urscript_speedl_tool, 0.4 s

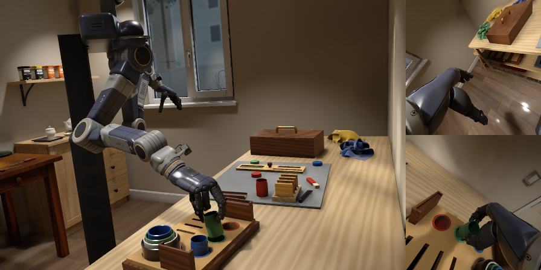R -9 346 778, 20 97 -14, 81 -24 -53, 32, tips 15 23 124, 24 69 126, 6 70 126, -10 43 56, -22 42 51. L -185 167 1762, 0 100 0, -84 0 -54, 96, tips 15 12 123, 21 -106 124, 4 -106 125, -13 -107 122, -28 -104 102. Base. Camera 432, -2 18 98, 100 9 0

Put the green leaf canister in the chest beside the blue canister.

speedl(in_tool([0.002, -0.002, 0.003, 0.00, 0.00, 0.00]), a=5) # right
rq_move(210) # right
set_thumb([0.000, 0.000, 0.000]) # right
set_index([0.000, 0.000, 0.000]) # right
set_middle([0.000, 0.000, 0.000]) # right
set_ring([0.000, 0.000, 0.000]) # right
set_little([0.000, 0.000, 0.000]) # right
speedl(in_tool([0.000, 0.000, 0.000, 0.00, 0.00, 0.00]), a=5) # left
rq_move(0) # left
set_thumb([0.000, 0.000, 0.000]) # left
set_index([0.000, 0.000, 0.000]) # left
set_middle([0.000, 0.000, 0.000]) # left
set_ring([0.000, 0.000, 0.000]) # left
set_little([0.000, 0.000, 0.000]) # left
set_base([0.000, 0.000, 0.000])
